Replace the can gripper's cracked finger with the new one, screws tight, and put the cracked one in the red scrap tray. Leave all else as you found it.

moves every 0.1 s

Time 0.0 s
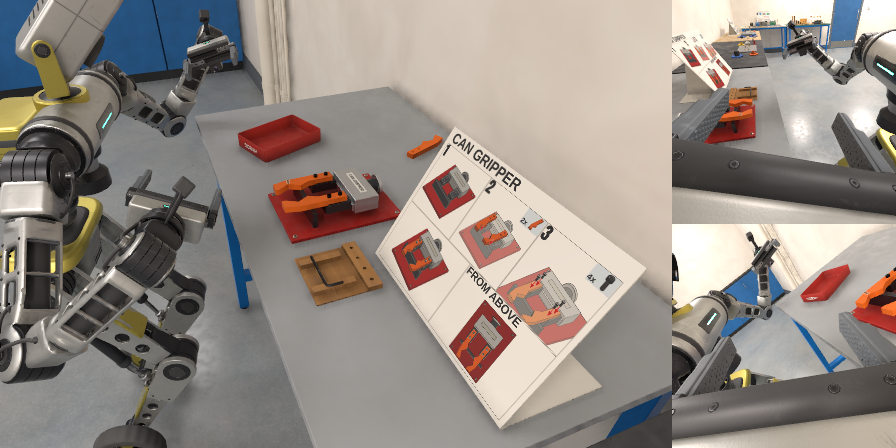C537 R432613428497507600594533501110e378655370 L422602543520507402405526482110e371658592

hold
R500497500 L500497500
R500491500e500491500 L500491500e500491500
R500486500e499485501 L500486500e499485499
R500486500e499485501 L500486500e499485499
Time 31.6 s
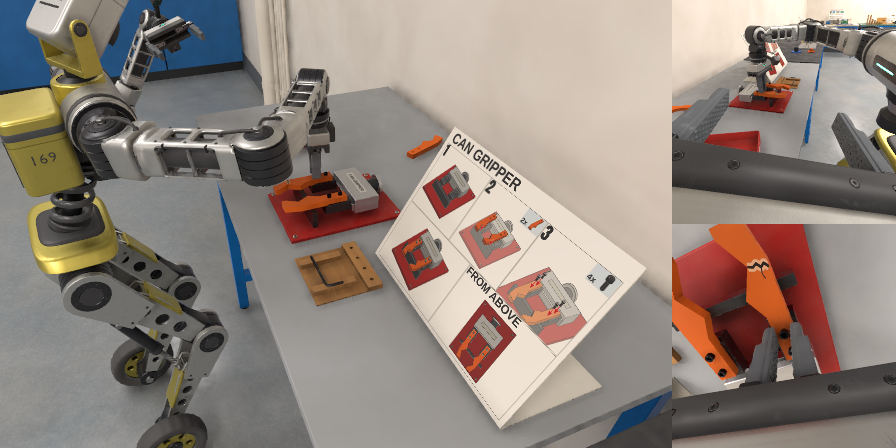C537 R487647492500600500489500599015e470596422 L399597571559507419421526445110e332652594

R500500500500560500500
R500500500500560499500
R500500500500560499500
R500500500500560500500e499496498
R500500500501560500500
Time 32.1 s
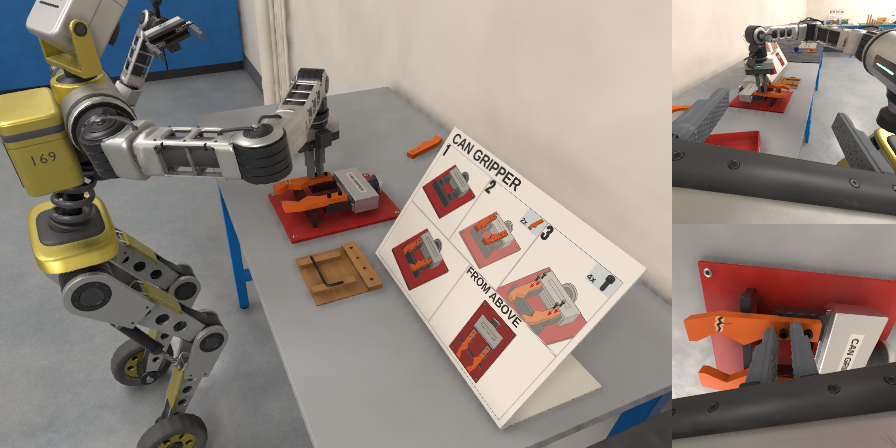C537 R487648492500600500584500555015e470595422 L399597571559507419421526445110e332652594

R500500500500560500500
R500500500500560500500
R500500500500560500500e499495499
R500500500500560500500
R500500500500560500500
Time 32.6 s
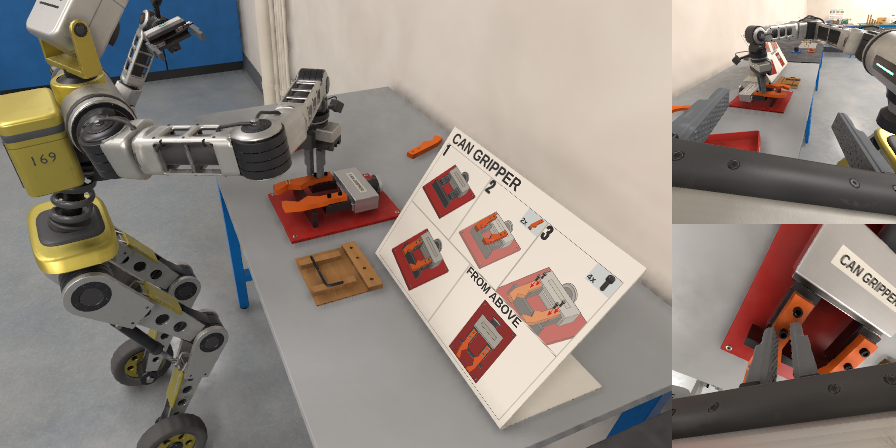C537 R487647492500600500586500450015e469593422 L399597571559507419421526445110e332652594

R500500500500561500500
R500500500500561499500
R500500500500560499500
R500500500500560500500e499495499
R500500500500560500500
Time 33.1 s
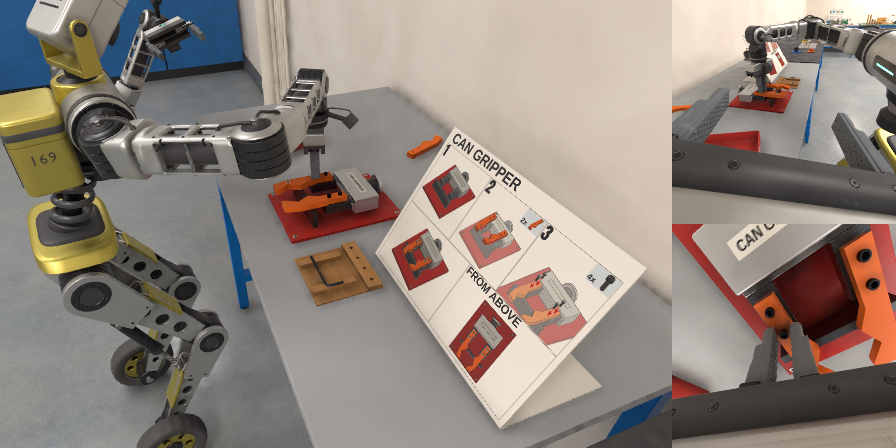C537 R487648492500600500493500400015e469592422 L399597571559507419421526445110e332652594

R500500500500560500500
R500500500500560500500
R500500500500560500500
R500500500500560500500e499495499
R500500500500556500500
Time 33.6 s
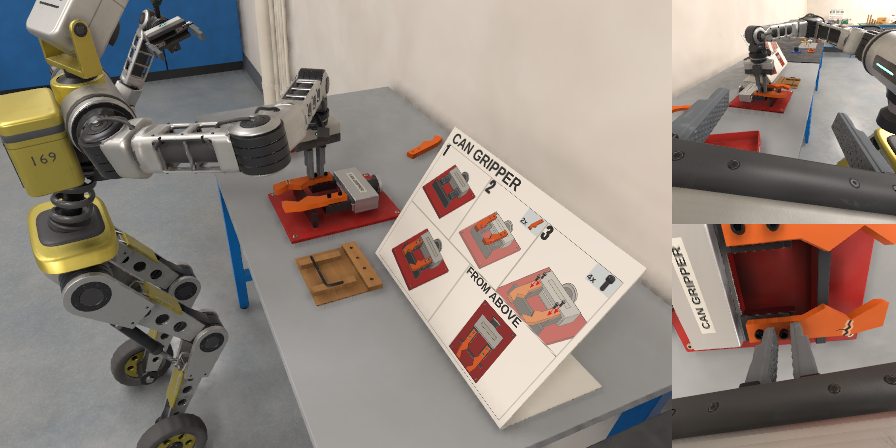C537 R487648492500600500408500461015e469591423 L399597571559507419421526445110e332652594

R500500500500535500500
R500500500500513500500
hold
hold
R500500500500475500492
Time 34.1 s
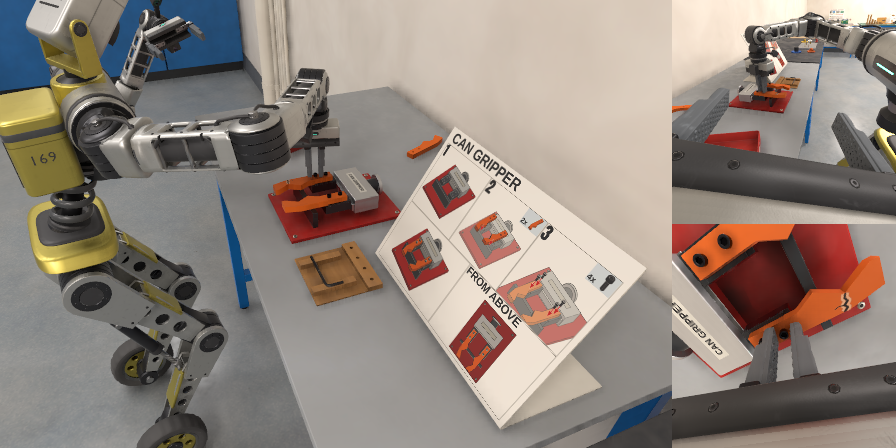C537 R487647492500600500400500492015e469590423 L399597571559507419421526445110e332652594

R500500500500451500500
R500500500500441500500
R500500500500440500500e500500500
R500500500500440500500
R500500500500440500497
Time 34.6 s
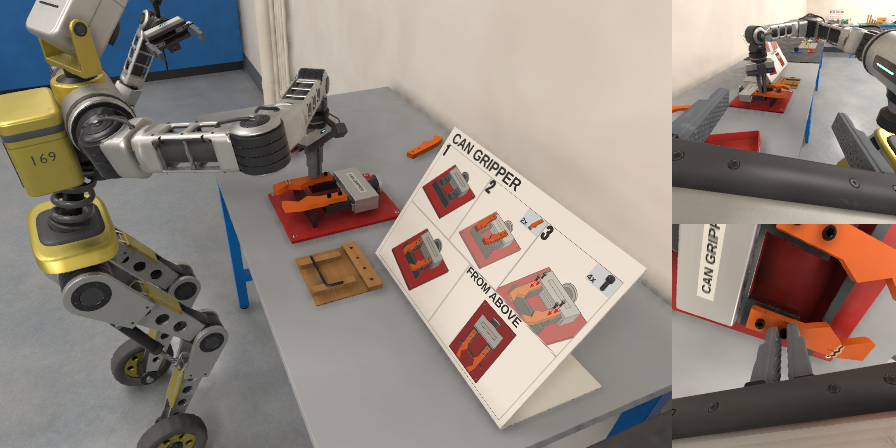C537 R487647492500600500454500411009e469591422 L399597571559507419421526445110e332652594

R500500500500440500500
R500500500500440500500
R500500500500440500500e500501500
R500500500500440500500
R500500500500440500500
